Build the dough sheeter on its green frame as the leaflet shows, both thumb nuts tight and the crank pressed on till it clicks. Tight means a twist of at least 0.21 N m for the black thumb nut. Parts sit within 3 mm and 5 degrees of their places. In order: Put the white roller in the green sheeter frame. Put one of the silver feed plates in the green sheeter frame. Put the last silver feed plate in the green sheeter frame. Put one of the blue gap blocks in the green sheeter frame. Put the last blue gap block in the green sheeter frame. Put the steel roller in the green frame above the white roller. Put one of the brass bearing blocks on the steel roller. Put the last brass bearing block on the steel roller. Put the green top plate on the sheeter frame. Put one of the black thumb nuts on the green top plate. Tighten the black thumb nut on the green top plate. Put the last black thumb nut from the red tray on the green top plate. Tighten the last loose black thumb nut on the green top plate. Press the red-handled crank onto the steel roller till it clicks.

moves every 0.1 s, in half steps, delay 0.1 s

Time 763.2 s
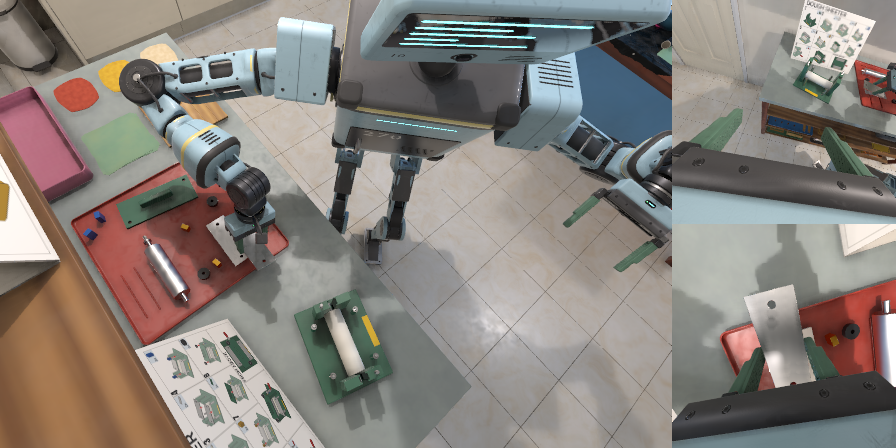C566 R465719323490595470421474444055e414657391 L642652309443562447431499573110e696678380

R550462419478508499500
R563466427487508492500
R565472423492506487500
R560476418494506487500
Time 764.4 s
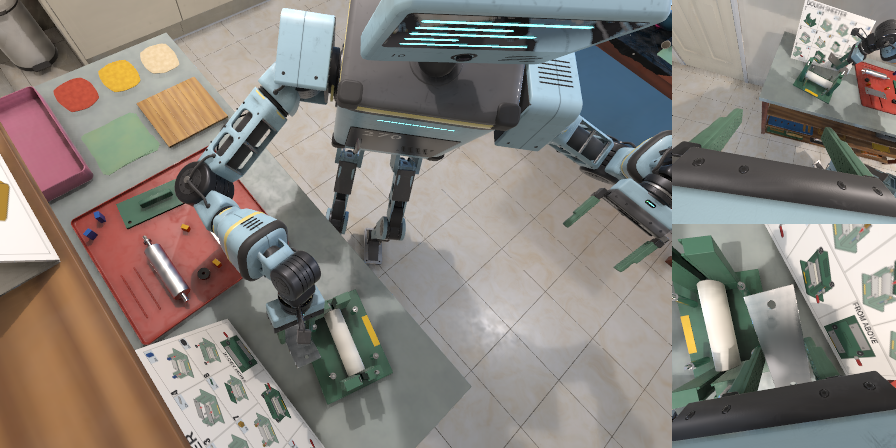C566 R497709269500594465410484458055e444677346 L642652309443563447431499573110e696678380

R528520449540504500500
R524518458538504500500
R517522469528504500500
R511530482516502499500
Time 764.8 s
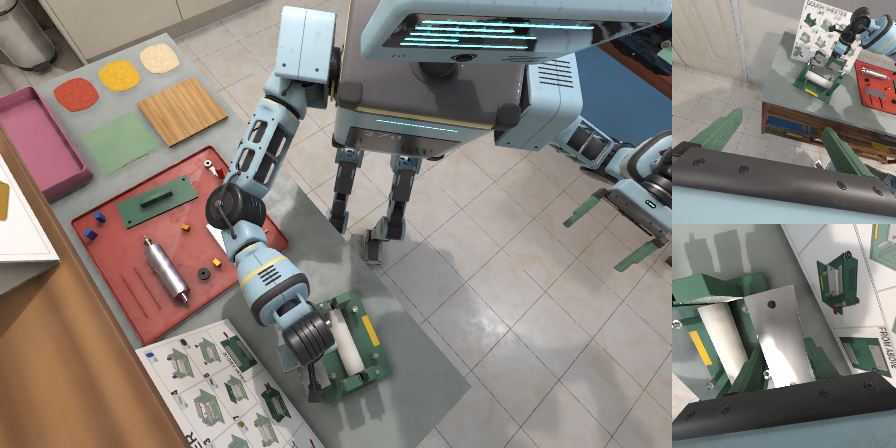C566 R503713259500600494409497459055e464671330 L642652309443563447431499573110e696678380

R505526493508502501500
R500512498
R498502498500500500500
hold
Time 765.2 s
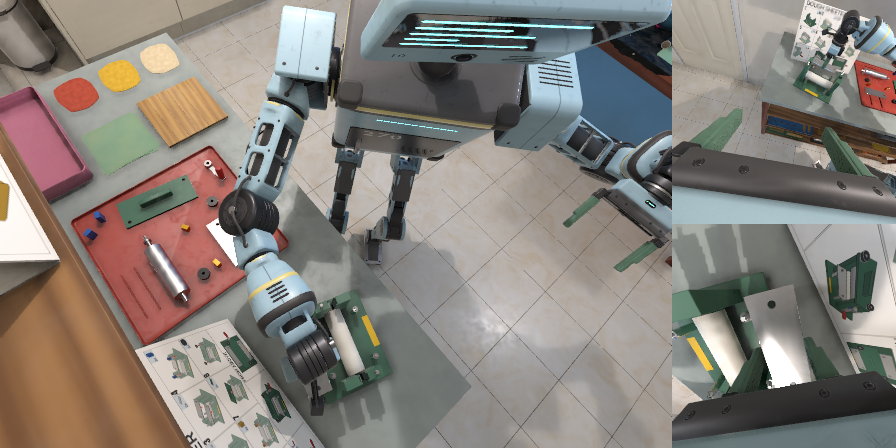C566 R504717257499600500408499460055e471670327 L642652309443562447431499573110e696678380

hold
R507498509500500498500
R520496523
R529496528
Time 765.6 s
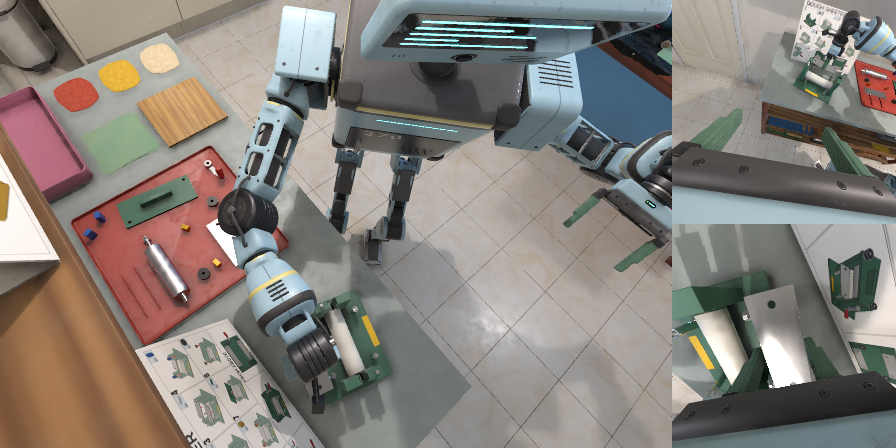C566 R506717259500600499408500460055e470671327 L642652309443562447431499573110e696678380

R537498527502500498500
R533504519
R522508509
R509512503
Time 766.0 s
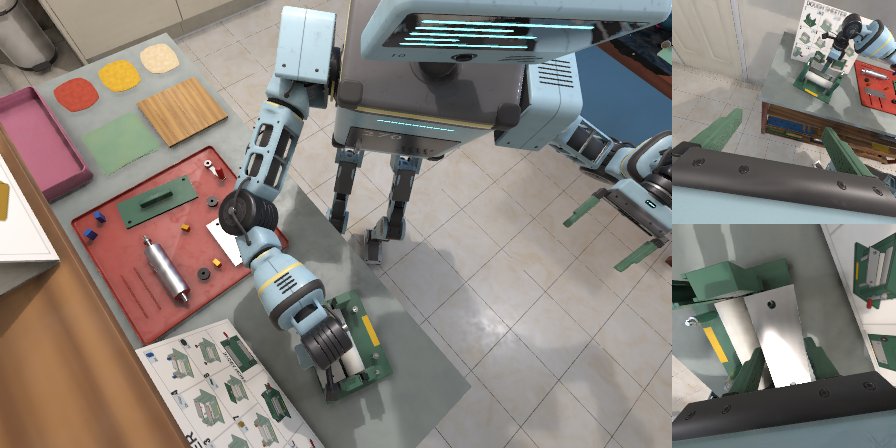C566 R512718263501600500408501460055e471673328 L642652309443562447431499573110e696678380

R502512502
R500512502
R500514500
R500512500
